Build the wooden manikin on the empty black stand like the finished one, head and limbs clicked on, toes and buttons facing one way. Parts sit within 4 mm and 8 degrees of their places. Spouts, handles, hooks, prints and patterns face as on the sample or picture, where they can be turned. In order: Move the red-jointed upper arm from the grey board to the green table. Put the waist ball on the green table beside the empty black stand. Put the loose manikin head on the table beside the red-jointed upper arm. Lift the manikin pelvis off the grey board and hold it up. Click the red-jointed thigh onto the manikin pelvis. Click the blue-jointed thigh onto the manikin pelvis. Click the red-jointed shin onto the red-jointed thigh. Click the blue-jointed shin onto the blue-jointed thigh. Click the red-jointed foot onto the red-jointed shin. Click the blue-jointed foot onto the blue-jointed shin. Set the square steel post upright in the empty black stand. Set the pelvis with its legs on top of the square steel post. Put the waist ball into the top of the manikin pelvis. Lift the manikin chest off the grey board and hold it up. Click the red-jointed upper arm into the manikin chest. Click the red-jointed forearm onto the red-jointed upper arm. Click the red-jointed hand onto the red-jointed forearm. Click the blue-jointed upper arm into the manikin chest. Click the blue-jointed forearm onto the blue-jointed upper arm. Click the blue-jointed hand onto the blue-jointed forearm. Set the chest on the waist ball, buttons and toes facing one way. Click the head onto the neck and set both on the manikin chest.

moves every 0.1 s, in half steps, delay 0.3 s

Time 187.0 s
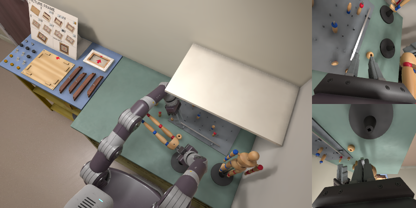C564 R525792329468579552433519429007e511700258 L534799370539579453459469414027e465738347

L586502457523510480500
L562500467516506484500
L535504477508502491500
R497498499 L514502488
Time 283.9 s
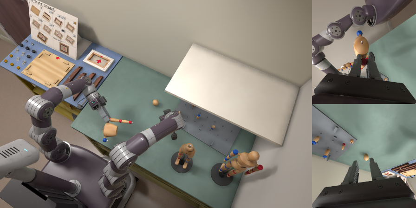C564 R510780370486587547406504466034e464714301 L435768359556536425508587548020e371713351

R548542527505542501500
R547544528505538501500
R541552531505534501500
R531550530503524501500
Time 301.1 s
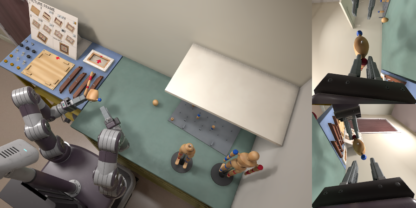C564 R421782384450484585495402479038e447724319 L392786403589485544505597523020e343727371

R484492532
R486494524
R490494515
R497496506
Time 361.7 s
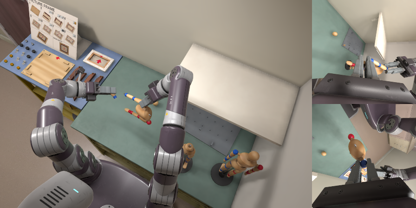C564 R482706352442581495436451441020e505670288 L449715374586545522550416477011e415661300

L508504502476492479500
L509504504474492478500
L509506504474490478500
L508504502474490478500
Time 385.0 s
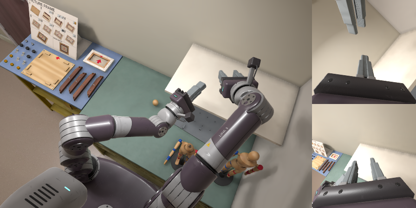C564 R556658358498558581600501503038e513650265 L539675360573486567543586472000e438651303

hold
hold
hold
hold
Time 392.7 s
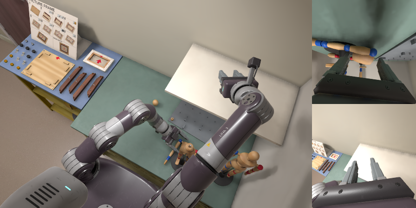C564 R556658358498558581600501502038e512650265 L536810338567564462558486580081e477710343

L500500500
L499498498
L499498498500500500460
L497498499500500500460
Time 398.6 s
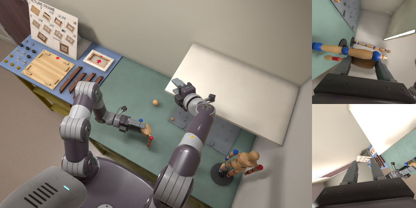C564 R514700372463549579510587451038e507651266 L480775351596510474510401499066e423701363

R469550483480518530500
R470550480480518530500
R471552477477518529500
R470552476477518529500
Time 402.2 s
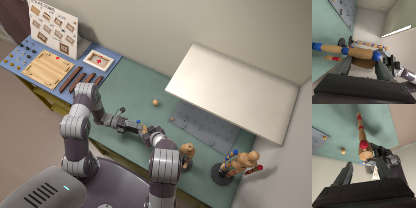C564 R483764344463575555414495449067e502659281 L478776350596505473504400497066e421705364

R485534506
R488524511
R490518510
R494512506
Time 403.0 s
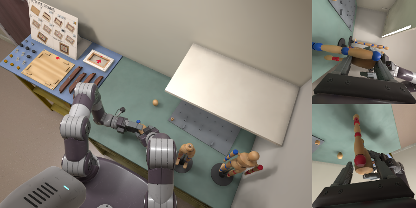C564 R478777347463575554414495448067e500668292 L478776350596505473504400497066e421705364

R501498497502500499460
R501498497500500500460
R501498497500500500490
R501498497500500500490
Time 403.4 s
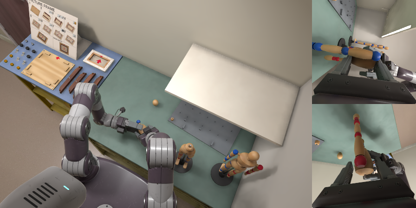C564 R478776347463575555414496448063e499668292 L478776350596505473504400497066e421705364

R501498497500500500490
hold
hold
hold
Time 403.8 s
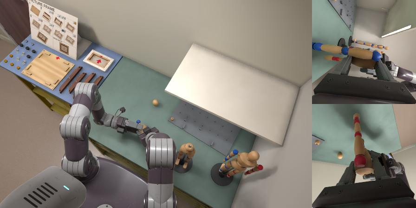C564 R478776347463575555414496448049e499668292 L478776350596505473504400498066e421705364

hold
L501498497500500500515
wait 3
L491498501
L473498506
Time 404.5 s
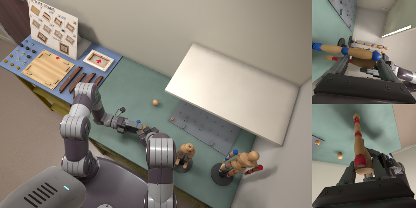C564 R478776347463575555414496449049e500668292 L478776350596505473504400498081e422705364

L455496510
L445494513
L443494514
L442496515
L447496512
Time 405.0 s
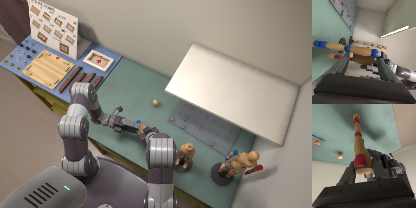C564 R478776347463575555414496448049e500668292 L471776351596505474504400498081e413705364

L458496508
L475496505
L489498502
hold
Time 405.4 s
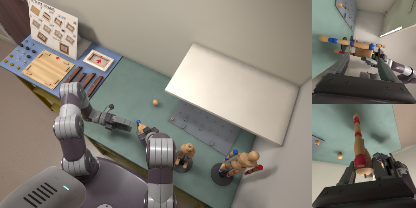C564 R478776347463575555414496448049e500668292 L461775354596505474504400498081e405704364

R501498497
hold
hold
R502478508503502501500
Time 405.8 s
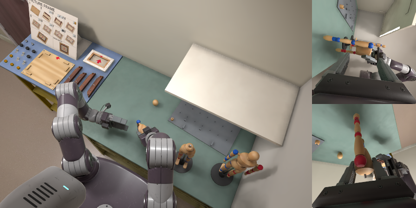C564 R478776348463575555414496449049e500668292 L457775356596505474504400498081e402704364

R506454522505502501500
R507428544513506502500
R511412563520508502500
R510400573526510506500
R510396573529510506500
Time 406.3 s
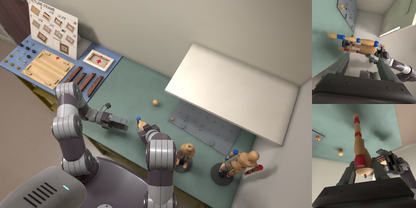C564 R479769353464573559413497450049e500664288 L457775355596505473504400498081e403704364

R508392569530510508500
R507390565531510510500
R508388558532510512500
R509384555534510511500
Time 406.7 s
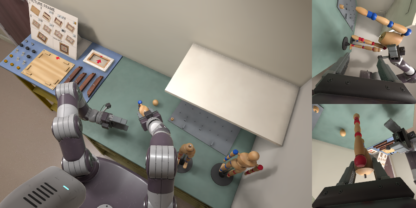C564 R480751366466561572411502455049e500660284 L457775356596505473504400498081e403704364

R510380550535508512500
R510380545535508512500
R514378540535510512500
R515376535536510511500
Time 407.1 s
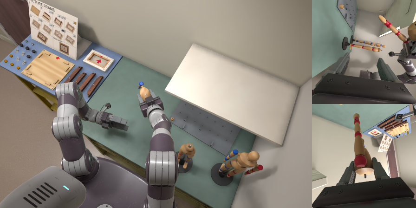C564 R482728379467541585407505463049e500657279 L457775355596505473504400498081e403704364

R518376527537510513500
R519374521537510513500
R524374514537512513500
R528374509537512513500
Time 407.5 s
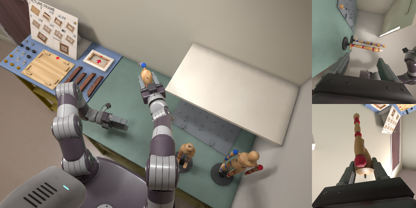C564 R485703388471516594405505470049e500656276 L457775355596505473504400498081e403704364

R533376502537514513500
R535380496536516514500
R538384490536516514500
R541388483536516514500
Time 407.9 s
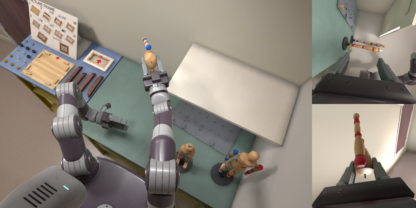C564 R490677392479488597402503479049e500655273 L457775355596505473504400498081e403704364

R546394476535518512500
R550396471534522515500
R553404467534522515500
R555410464532522516500
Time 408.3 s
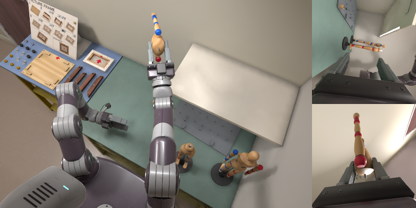C564 R499651390494460591400496492049e500654271 L457775355596505473504400498081e402704364

R558420460530524515500
R560426456528526516500
R563434450527526519500
R564444447525526520500
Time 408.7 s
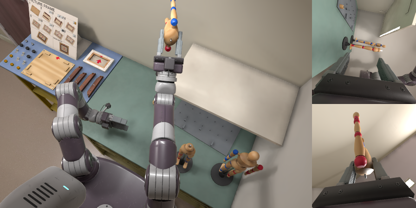C564 R510633384514441580401486506049e500653270 L457775355596505473504400498081e402704364

R566452446524528521500
R566462446519530521500
R566472446517530522500
R565480444517530525500
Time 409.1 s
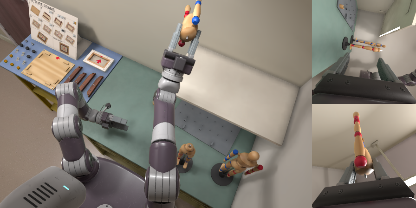C564 R522622375533432565406472519049e500652269 L457775355596505473504400498081e402704364

R561490446512530525500
R559498446510530526500
R559506446507528528500
R555516448505528529500
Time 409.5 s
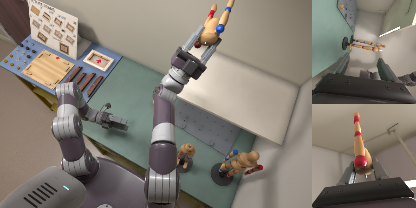C564 R535616365557433547418455534049e500652268 L457775355596505473504400498081e403704364

R552524450504528530500
R547530453502528531500
R541538456498526533500
R537544456497524534500
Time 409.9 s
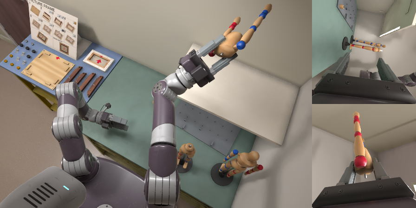C564 R547618354577444531437439547049e500651267 L457775355596505473504400498081e403704364

R531548457494522534500
R526552462492520534500
R521558465489518534500
R516562468488516535500
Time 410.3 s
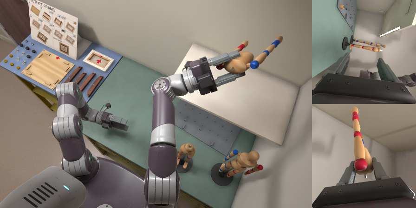C564 R556627345592464516462427557049e499651267 L458775356596505473504400498081e403704364

R510564469486516536500
R504564470486514536500
R497566471484512537500
R494566473484510537500
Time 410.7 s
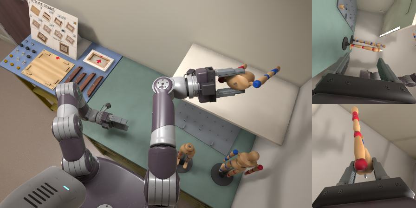C564 R560639339599489505488426567049e499651267 L458775356596505473505400498081e403704364

R489568476482508538500
R484566477481506536500
R480566477481504536500
R477566476481504536500
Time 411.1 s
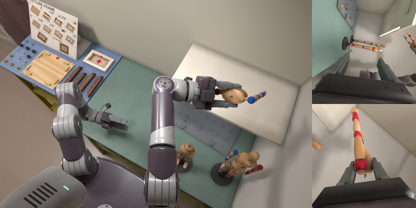C564 R559653333599515497512435575049e499651266 L457775355596505473504400498081e403704364

R472568479481502536500
R469566478480500534500
R465568479480500534500
R461568476480498537500
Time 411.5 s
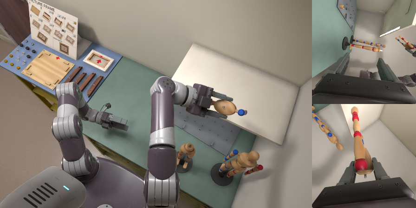C564 R554668329592539490529452582049e499651266 L458775355596505473504400498081e403704364

R457570477480498537500
R456572475479496535500
R452580472479496535500
R453586470480496534500
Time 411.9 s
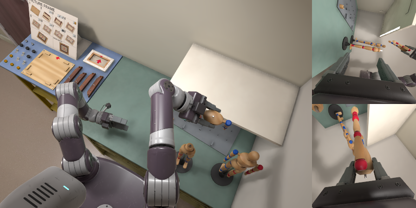C564 R546682325580558484538473588049e499651266 L458775356596505473504400498081e403704364

R460588470485498527500
R471584473490500519500
R485562481495500512500
R494538490
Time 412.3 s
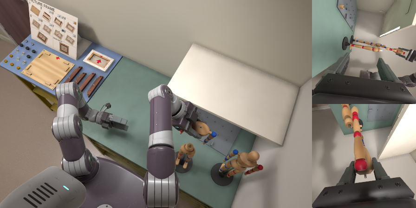C564 R537699320564573476539495592049e499651265 L457775355596505473504400498081e403704364

R500516496
hold
R501498497500500500500
hold
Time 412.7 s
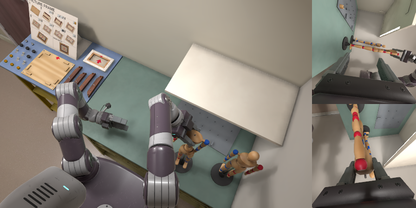C564 R534711317559576474539501592049e499652265 L458775355596505473505400498081e403704364

hold
hold
hold
R498504492498500492500
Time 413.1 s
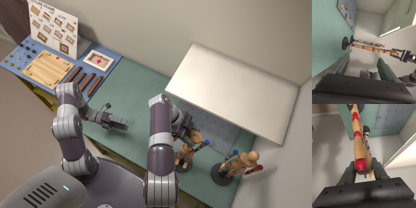C564 R534711317559576473539501592049e499652265 L458775355596505473504400498081e403704364

R497510488496500484500
R496518486495500482500
R496526489495500487500
R499532494
R502536496499500498500
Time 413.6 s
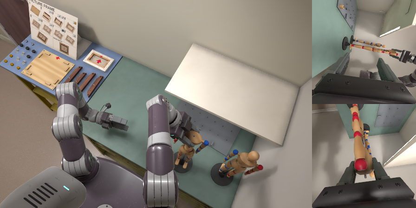C564 R533712316564572472539501592049e498652266 L458775355596505473505400498081e403704364

R502530496
R500522496
R500510496
hold
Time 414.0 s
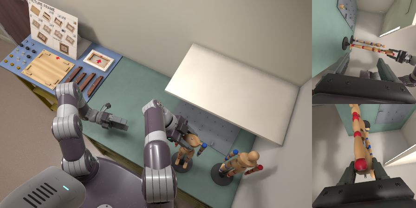C564 R533719315568567470539500592049e498653269 L457775355596505473504400498081e403704364

hold
hold
R501498497
hold
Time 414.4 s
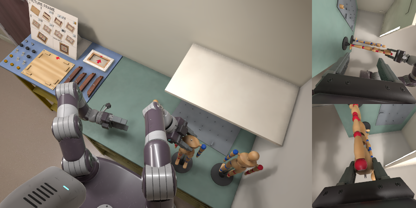C564 R533722315568567471539500592049e498654270 L457775355596505473504400498081e403704364

R502502499
R501506497
R501510497
R501512497
R501510497
R500506496
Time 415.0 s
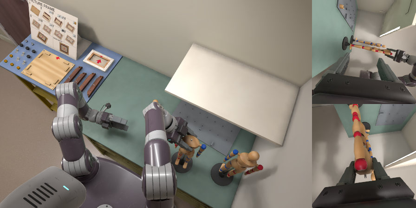C564 R533723315568567471540500592049e498654270 L458775355596505473504400498081e403704364

R500502496
hold
hold
hold
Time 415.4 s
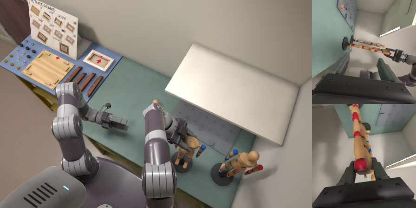C564 R533725315568567471539500592049e498654271 L458775356596505473504400498081e403704364

R501502497
R501504497
R501504497
R501502497
hold
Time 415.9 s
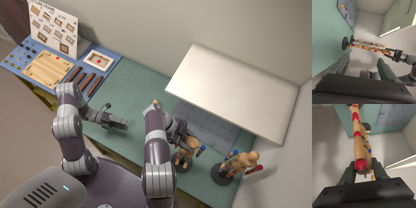C564 R533726315568567471539500592049e498654271 L458775355596505473504400498081e403704364

R500500496
hold
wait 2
R505506497500502500500
R510514497
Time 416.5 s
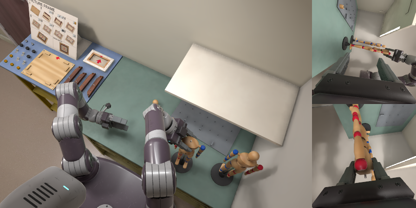C564 R533726315568567471539500592049e498655272 L458775355596505473504400498081e403704364

R510516497499502503500
R507512496
R504506495501502502500
hold
